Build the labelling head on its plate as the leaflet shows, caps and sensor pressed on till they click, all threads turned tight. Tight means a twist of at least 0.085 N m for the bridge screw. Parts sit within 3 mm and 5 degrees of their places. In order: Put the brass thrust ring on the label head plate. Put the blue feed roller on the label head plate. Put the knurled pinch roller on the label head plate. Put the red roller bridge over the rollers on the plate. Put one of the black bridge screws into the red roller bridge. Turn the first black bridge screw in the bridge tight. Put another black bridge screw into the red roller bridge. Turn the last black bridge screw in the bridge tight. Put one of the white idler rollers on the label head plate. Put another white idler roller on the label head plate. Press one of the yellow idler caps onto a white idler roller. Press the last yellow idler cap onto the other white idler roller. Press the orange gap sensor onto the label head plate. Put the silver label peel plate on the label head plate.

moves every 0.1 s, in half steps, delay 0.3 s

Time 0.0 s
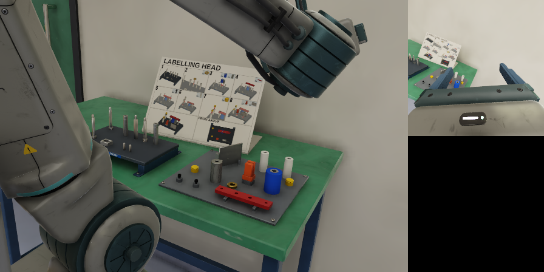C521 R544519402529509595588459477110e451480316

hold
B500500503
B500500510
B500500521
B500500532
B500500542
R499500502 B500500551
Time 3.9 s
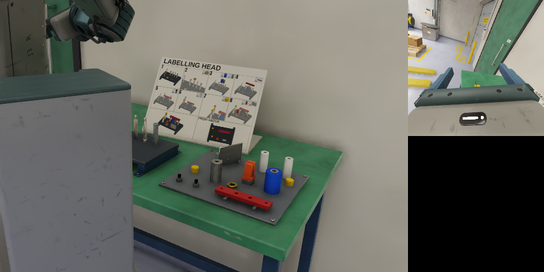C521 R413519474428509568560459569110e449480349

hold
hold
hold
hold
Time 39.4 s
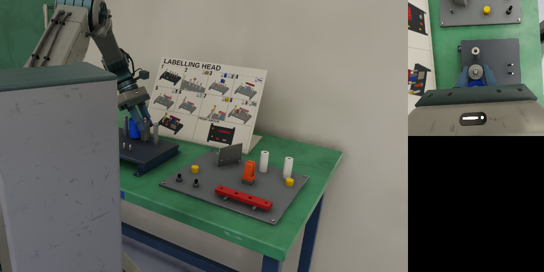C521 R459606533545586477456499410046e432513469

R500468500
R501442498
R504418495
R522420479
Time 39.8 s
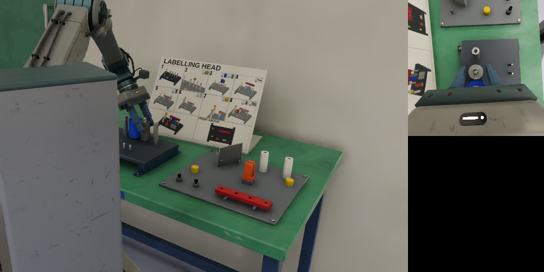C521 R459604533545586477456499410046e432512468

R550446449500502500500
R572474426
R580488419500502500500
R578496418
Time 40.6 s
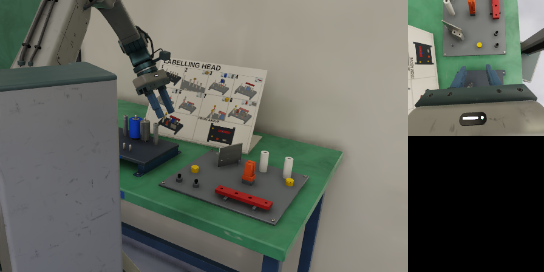C521 R480588511545586477455500411046e439494449

R579510420500504500500
R578512418
R578514418500502500500
R577516420e530490469
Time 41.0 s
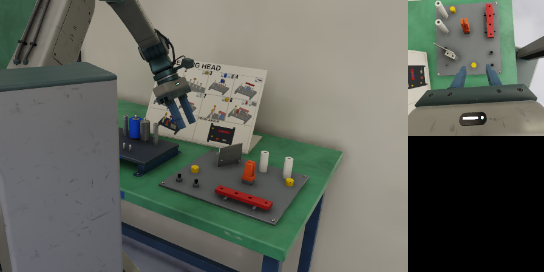C521 R497590494544587476453499412046e444489440

R576518422500502500500e533494473
R577522420
R575526421500502500500
R570532426
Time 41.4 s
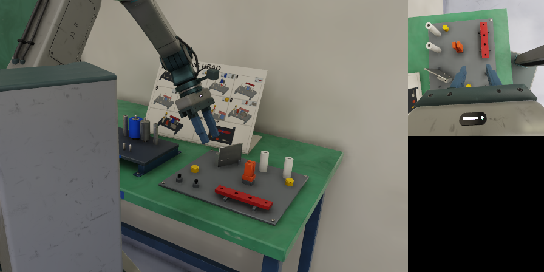C521 R511593479543587476452499412046e448487435

R564536436500502500500
R546536452
R527530472
R509520489
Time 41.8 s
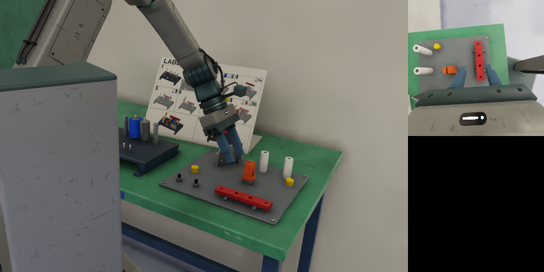C521 R526599463542587475451499413046e455487431

R503510497
R500502500
hold
hold
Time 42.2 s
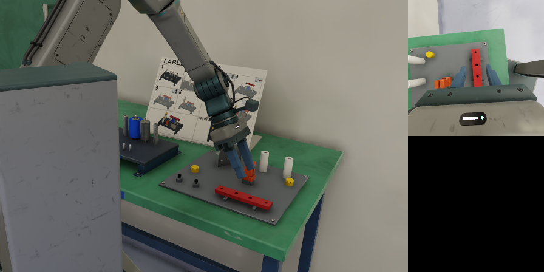C521 R531604458542587475450499413046e460489433

hold
R500514500
R500530500
R500548500
R500556500
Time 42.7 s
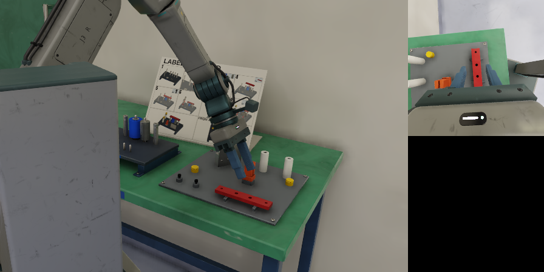C521 R531605458542587475450499413046e460489433

R500556500
R500548500
R500532500
R498520499
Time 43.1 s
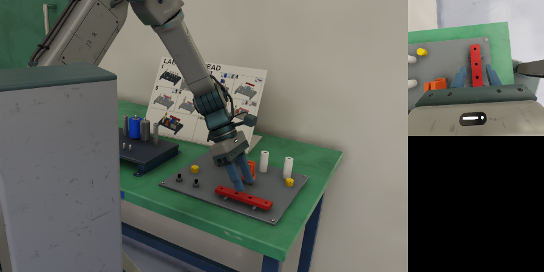C521 R531615457542587475450499413046e462494438

hold
hold
hold
R500500500500500500460
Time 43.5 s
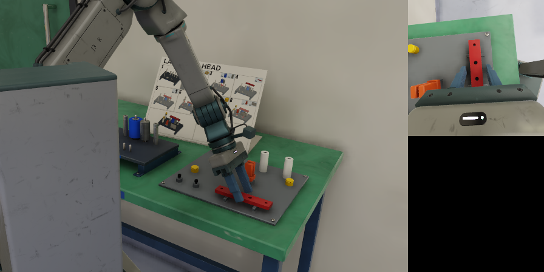C521 R531621457542587475450499413046e464498443

R500500500500500500460
R500500500500500500460
R500500500500500500490
R500490500500500500490
R498472504500500500490
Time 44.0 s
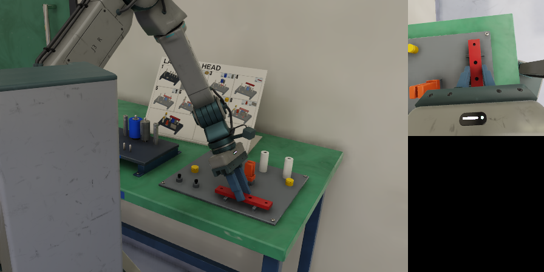C521 R531621457542587475451499413027e464498443

R486450512
R467436527
R448436545
R437442558
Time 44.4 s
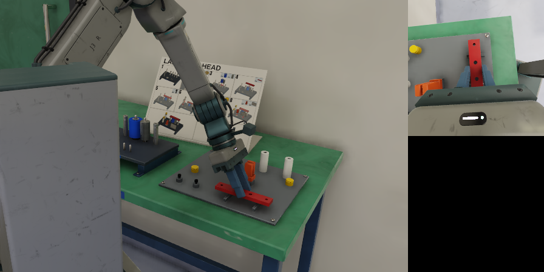C521 R531616458542587475451499413027e462495440

R429452566
R426460567e466488499
R424466568e470494505
R423470570e469498511
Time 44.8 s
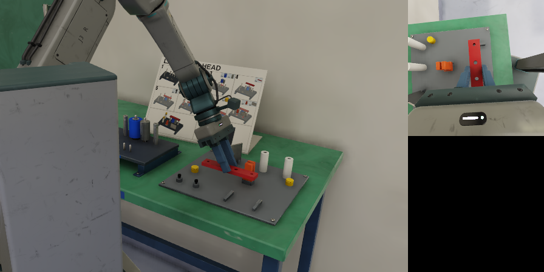C521 R518604470543587475451499413027e453489437

R422474571e471502518
R422478571e472506521
R420480571e473508523
R420480571
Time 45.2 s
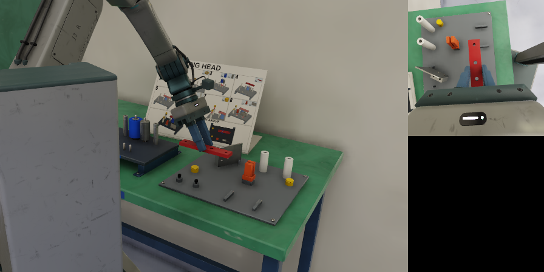C521 R502597484543587475451499413027e447488439

R420482571
R422484571
R420488571
R420488572
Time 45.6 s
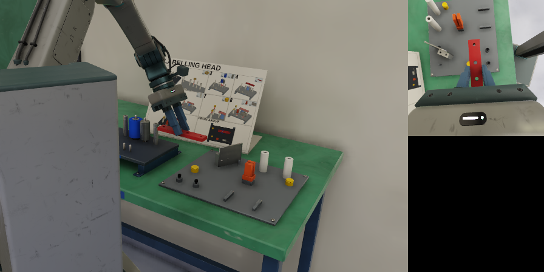C521 R485593499543587475451499413027e441491444

R420490572
R421494573
R424498568
R431502562
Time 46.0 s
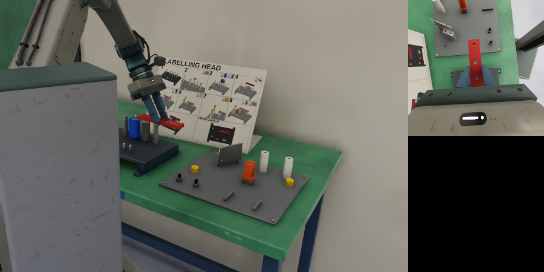C521 R469591515543587475451499413027e435496453

R444504550
R461508536
R479508519
R490506509
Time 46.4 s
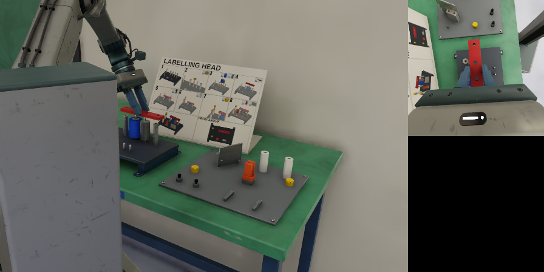C521 R454591528543587474451499413027e429504461

R497504503
hold
hold
hold
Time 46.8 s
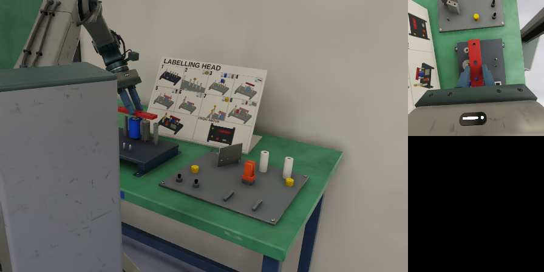C521 R451592531543587475451499413027e428507464

R501502503
R504502506
R506502507
R506502507
R503502508
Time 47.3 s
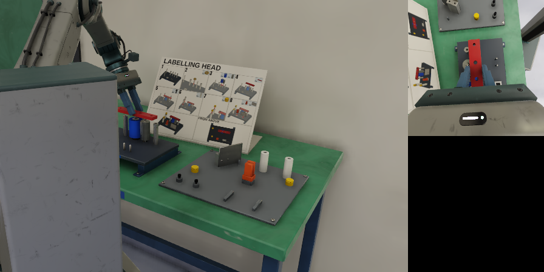C521 R451593531543587475451499413027e428507464

R503502508
R503502508
R505500509
R505500509
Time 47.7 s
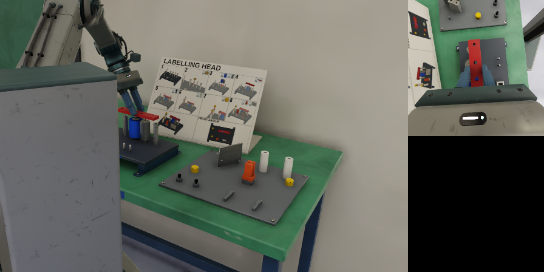C521 R452593533543587475451499413027e428509466

R503502508
R503502508
R503502508
R505504504
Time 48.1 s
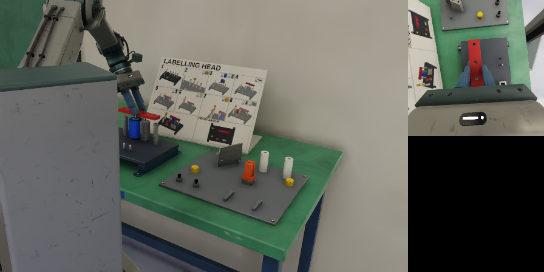C521 R453594534543587475451499413027e429510467

R503506503
R501510503
R500512500
R500514500
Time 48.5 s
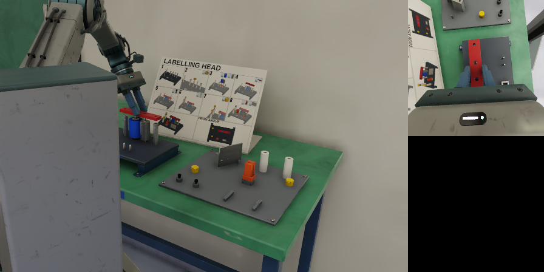C521 R454595536543587475451499413027e429512468

R500516500
hold
hold
R500504500500500500513
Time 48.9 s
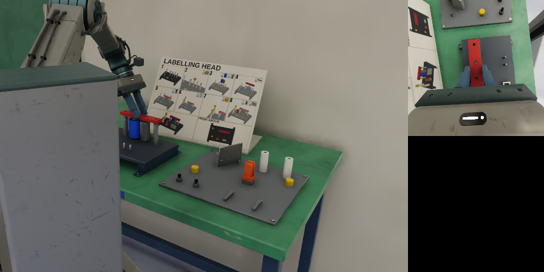C521 R454598536543587475451499413027e429513469

hold
hold
hold
R499496497
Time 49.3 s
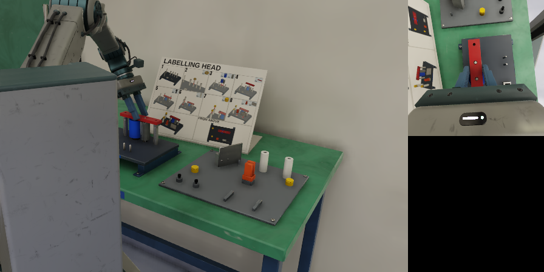C521 R454598536543587475451499413040e429513469

R500480500
R502462496
R512450481503494503500e516458468
R524448463505488509500
